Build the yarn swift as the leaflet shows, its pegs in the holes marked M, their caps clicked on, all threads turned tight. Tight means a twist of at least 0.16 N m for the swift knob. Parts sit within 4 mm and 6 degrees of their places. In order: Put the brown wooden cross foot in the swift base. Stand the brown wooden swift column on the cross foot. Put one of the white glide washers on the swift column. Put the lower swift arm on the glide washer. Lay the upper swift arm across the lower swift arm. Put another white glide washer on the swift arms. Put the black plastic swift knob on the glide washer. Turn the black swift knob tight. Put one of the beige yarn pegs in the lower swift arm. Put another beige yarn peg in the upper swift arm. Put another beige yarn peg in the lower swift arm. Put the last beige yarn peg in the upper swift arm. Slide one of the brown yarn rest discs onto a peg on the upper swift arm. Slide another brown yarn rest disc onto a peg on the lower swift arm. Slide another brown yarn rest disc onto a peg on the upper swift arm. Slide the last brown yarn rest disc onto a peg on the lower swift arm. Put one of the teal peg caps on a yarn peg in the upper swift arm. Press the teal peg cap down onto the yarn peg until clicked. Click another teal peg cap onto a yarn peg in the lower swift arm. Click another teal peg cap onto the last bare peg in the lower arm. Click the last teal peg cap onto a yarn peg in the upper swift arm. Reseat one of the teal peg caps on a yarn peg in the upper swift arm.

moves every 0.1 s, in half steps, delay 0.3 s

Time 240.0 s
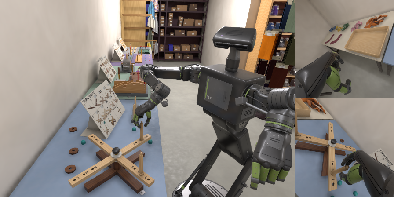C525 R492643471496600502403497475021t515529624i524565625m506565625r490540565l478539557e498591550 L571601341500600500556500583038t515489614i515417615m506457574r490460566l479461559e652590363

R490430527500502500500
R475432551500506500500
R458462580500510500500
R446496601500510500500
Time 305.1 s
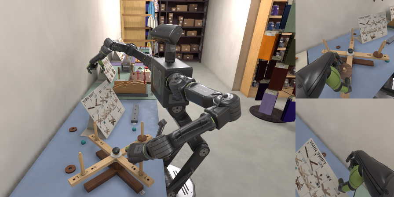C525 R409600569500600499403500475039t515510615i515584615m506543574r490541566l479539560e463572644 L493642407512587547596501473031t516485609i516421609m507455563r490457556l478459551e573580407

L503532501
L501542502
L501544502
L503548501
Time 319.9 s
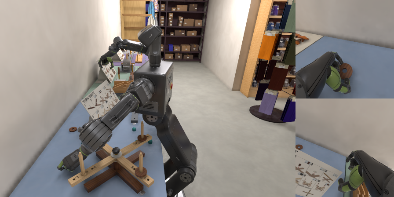C525 R420600600500600499404500527039t515510615i515584615m506543574r490541566l479539560e505572638 L398681438466588534571500571031t514485610i516422608m507455563r490458556l478458551e460595382

L504418456500534500500e619464478
L506436443502544499500e619462489
L508448438502548499500e597452498
L508462451501540502500
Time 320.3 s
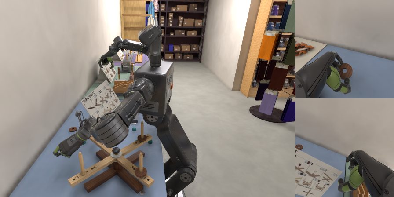C525 R420600600499600499404500527039t515510615i515584615m506543574r490541566l479539560e505572638 L398658433470588536577500564031t515485609i516422608m507455563r490457556l478458551e480586377

L505476466501528502500
L506486475500522500500
L507486477500520500500
L509484476500520500500e496446512
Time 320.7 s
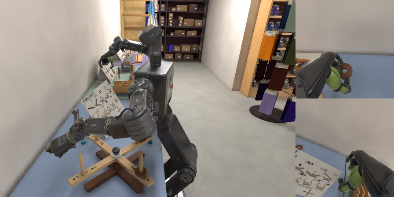C525 R421600600499600499404500527039t515510615i515584615m506543574r490541566l479539560e505572638 L400648422482588544592500538031t515485609i516422608m507455563r490457556l478458551e494576377

L509484476500518500500e498458511
L509484476500518500500e506482506
L510484480500518500500e516510499
L511482483501520502500e532530493
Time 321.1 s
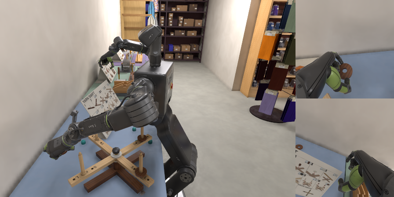C525 R420600600499600499404500527039t515510615i515584615m506543574r490541566l479539560e505572638 L402645417489588546597500524031t515485609i516422608m507455563r490457556l478458551e494566379

L514484485503520501500e527542493
L513486483502520499500e525540493
L521480474500526500500e526540495
L536470462500540500500
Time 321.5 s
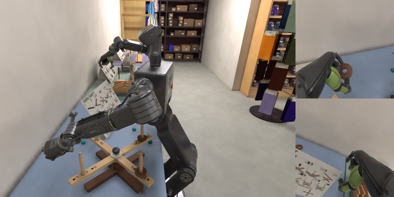C525 R420600600499600499404500527039t515510615i515584615m506543574r490541566l479539560e505572638 L404642412494588547599500511031t515485609i516422608m507455563r490457556l478458551e499571378

L550460455500550500500
L558458455500554500500t502495499
L556460460500552500500
L548466467500546500500
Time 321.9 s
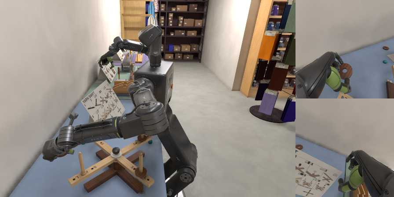C525 R420600600499600499404500527039t515510615i515584615m506543574r490541566l479539560e505572638 L410637405506588548599500488031t515485609i516422608m507455563r490457556l478458551e504579378

L536484477500534500500
L521506487499518498500
L511516494
L504510499499502498500
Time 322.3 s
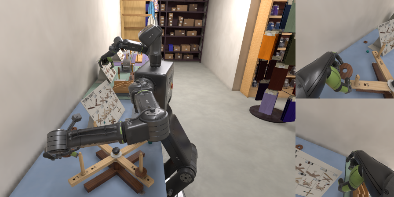C525 R421600600499600499404500527039t515510615i515584615m506543574r490541566l479539560e505572638 L421630397521588543589501454031t517485609i516422608m507455563r490457556l478458551e504582377

hold
hold
hold
hold
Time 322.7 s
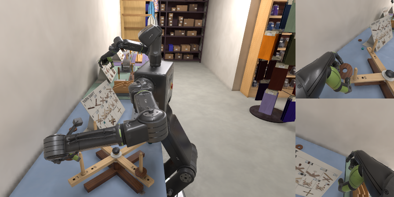C525 R421600600499600499404500527039t515510615i515584615m506543574r490541566l479539560e505572638 L423633396524587542587500450031t517485609i516422608m507455563r490457556l478458551e503583377

hold
L501498504
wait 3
L510500518
L518500534t499495499
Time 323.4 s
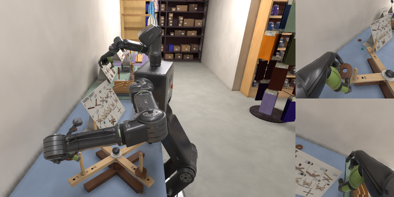C525 R421600600499600499404500527039t515510615i515584615m506543574r490541566l479539560e505572638 L423633396524587542586500450031t517485609i516422608m507455563r490457556l478458551e503583377

L523500541499500503500
L523502541
L517510530
L510518518
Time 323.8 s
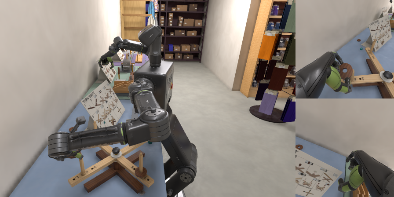C525 R420600600499600499404500527039t515510615i515584615m506543574r490541566l479539560e505572638 L426633401524588542586500450031t516485609i516422608m507455563r490457556l478458551e507582378

L505520509
L501518504
L500516500
L500516500
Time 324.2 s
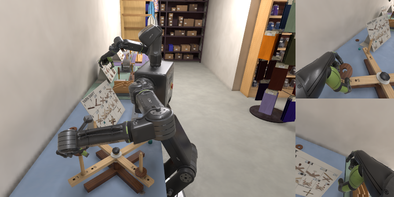C525 R421600600499600499404500527039t515510615i515584615m506543574r490541566l479539560e505572638 L429637406524588541586500450031t516485609i516422608m507455563r490457556l478458551e509582379

L501516502
L501514502
L500508500
hold
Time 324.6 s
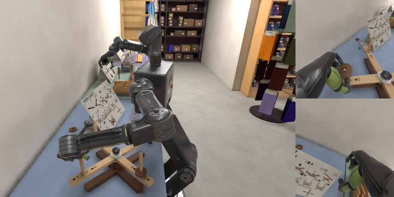C525 R421600600499600499404500527039t515510615i515584615m506543574r490541566l479539560e505572638 L428641406524588542586501450031t515485609i516422608m507455563r490457556l478458551e509583378

hold
hold
L501514502
L501532502499500498500
L503542501
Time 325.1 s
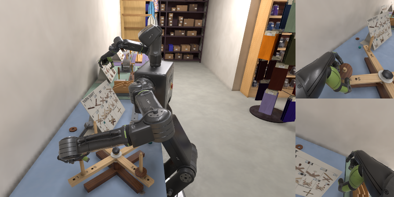C525 R421600600499600499404500527039t515510615i515584615m506543574r490541566l479539560e505572638 L428642406524588542586501450031t515485609i516422608m507455563r490457556l478458551e508583378

L502544499
L500546500499500498500
L501548502
L501546502
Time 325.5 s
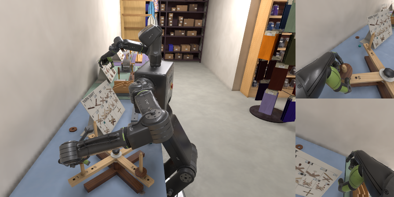C525 R421600600499600499404500527039t515510615i515584615m506543574r490541566l479539560e505572638 L429649406525588541586500450031t515485609i516422608m507455563r490457556l478458551e506584378

L501544502
L501534502
L503524501
hold
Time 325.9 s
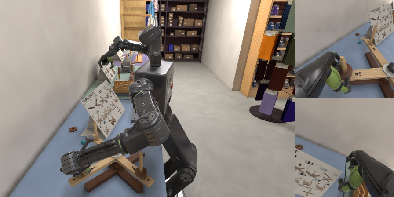C525 R421600600499600499404500527039t515510615i515584615m506543574r490541566l479539560e505572638 L428660406526587541586499449031t515485609i516422608m507455563r490457556l478458551e502587377

L503502501
hold
hold
L500496500t500498500i500502500
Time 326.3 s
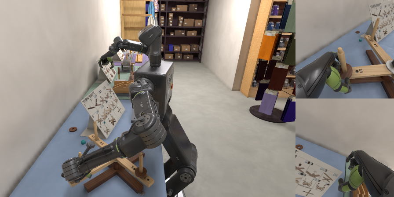C525 R421600600499600499404500527039t515510615i515584615m506543574r490541566l479539560e505572638 L429665406525588541586499450031t515485609i516422608m507455563r490457556l478458551e501587377

Lt500499500i500501500
L501496502t500502502i500498503
Lt499504506i499496506
hold
Lt500501503i500498504m500500502r500501501l500501501
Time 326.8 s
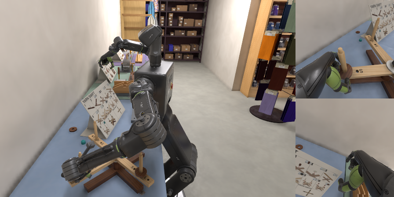C525 R421600600499600499404500527039t515510615i515584615m506543574r490541566l479539560e505572638 L428664405525588541586499450033t515486609i516421609m507455563r490457556l478458551e501587377

L503494501t500501501i500498502m500501506r500500503l500500503
L503470501t500501501r500502506l501502505
L501442502t500502501m500500506r500501503l500501503
L501412502m500500506r500503504l501502504
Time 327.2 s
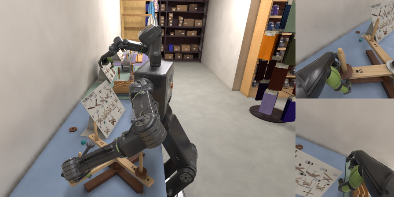C525 R421600600499600499404500527039t515510615i515584615m506543574r490541566l479539560e505572638 L428664406525588541586499450038t515489615i515417616m507456565r490458557l478459552e501587377

L503392501r500502504
L501382504l501501503
L498380511
L487386530499500498500r500499501l500500501
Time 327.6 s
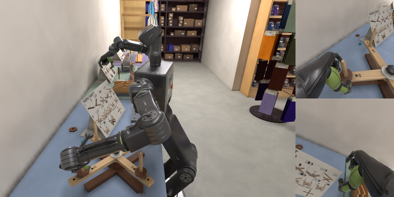C525 R421600600499600499404500527039t515510615i515584615m506543574r490541566l479539560e505572638 L428647406525588541586499450040t515491616i515416616m507456573r490460563l479461557e507583378

L477398550r500499501l500500501
L465424576500502500500
L455450596502506499500
L450474606502506499500
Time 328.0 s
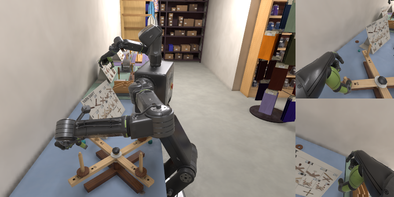C525 R421600600499600499404500527039t515510615i515584615m506543574r490541566l479539560e505572638 L426623411525588540587498450040t515491616i515416616m507456574r490460565l479461559e508579379

L447490609501504502500
L449496611501504502500
L449496611
L449498611501502502500
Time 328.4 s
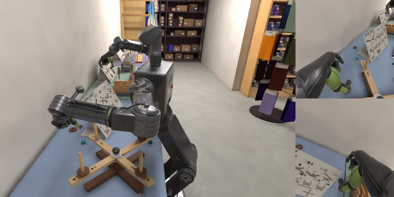C525 R420600600499600499404500527039t515510615i515584615m506543574r490541566l479539560e505572638 L415616433527588539585498447040t515491616i515416616m507456574r490460566l479461560e493579377

L449498611501504502500
L448498609501504502500
L448498609501504502500
L450496608e386534556
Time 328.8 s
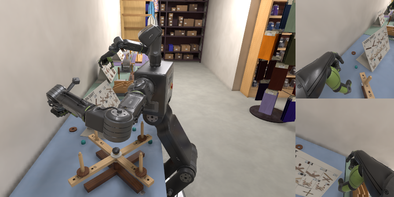C525 R420600600499600499404500527039t515510615i515584615m506543574r490541566l479539560e505572638 L403616457528588539583499444040t515491616i515416616m507456574r490460566l479461560e469585379

L450496608501502502500e395524564
L450496608501504502500
L451498610501504502500
L450500608501504502500
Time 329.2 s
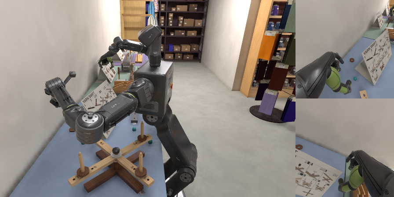C525 R420600600499600499404500527039t515510615i515584615m506543574r490541566l479539560e505572638 L392616480529588539581499442040t515491616i515416616m507456574r490460566l479461560e444593391

L448502607
L450512606501504502500
L452526601
L455548591499504503500
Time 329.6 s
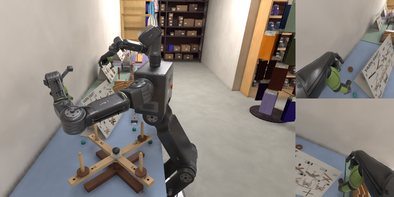C525 R420600600499600499404500527039t515510615i515584615m506543574r490541566l479539560e505572638 L380616504530587538579499439040t515491616i515416616m507456574r490460566l479461560e425596410

L461570579
L471592558e486534558
L481610536501500502500e497542539
L487618517
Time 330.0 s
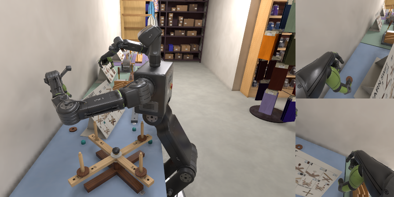C525 R420600600499600499404500527039t515510615i515584615m506543574r490541566l479539560e505572638 L371626525531588536577499436040t515491616i515416616m507456574r490460566l479461560e416601430

L495622504
L499620496
L501616496
L501604496
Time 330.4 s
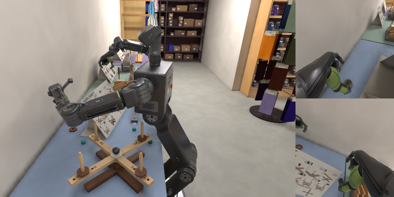C525 R420600600499600499404500527039t515510615i515584615m506543574r490541566l479539560e505572638 L367651531531588536577499436040t515491616i515416616m507456574r490460566l479461560e416611436

L501588497
L501566497e510528518
L502548499e505518515
L501524497e503510509
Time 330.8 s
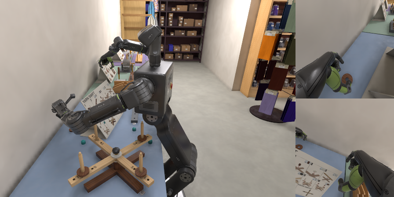C525 R420600600499600499404500527039t515510615i515584615m506543574r490541566l479539560e505572638 L367674531531588536577499436040t515491616i515416616m507456574r490460566l479461560e420622440

L501506497e501504504
Le501498502
hold
L501500497502500499500
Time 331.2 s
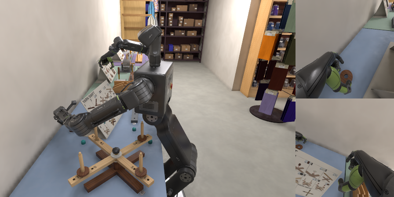C525 R420600600499600499404500527039t515510615i515584615m506543574r490541566l479539560e505572638 L367681531531588536577499436040t515491616i515416616m507456574r490460566l479461560e421625442

L504516499
L504530499503500501500
L504538499
L501538497
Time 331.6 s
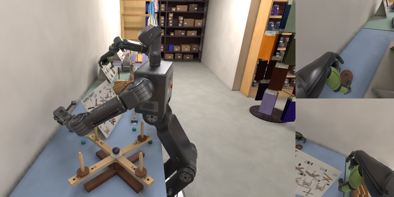C525 R420600600499600499404500527039t515510615i515584615m506543574r490541566l479539560e505572638 L367682531531588537577500436040t515491616i515416616m507456574r490460566l479461560e421625442

L502532499
L501522497
hold
hold
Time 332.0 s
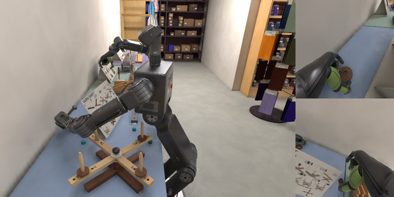C525 R420600600499600499404500527039t515510615i515584615m506543574r490541566l479539560e505572638 L368691531530588537577500436040t515491616i515416616m507456574r490460566l479461560e423630445

L502498499
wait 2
L503502497
L504508494
L504510494
